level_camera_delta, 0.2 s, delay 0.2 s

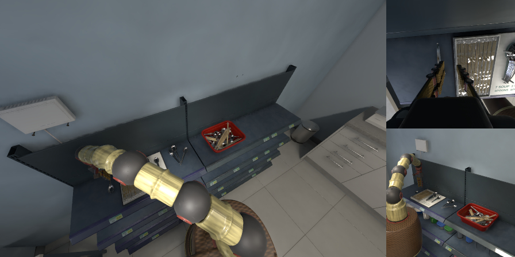R -543 862 339, 2 100 -1, 90 -1 43, 34. Base. Camera 956, 1 75 66, 100 -1 0

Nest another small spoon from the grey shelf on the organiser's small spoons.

R458523489497501500500 B500500500
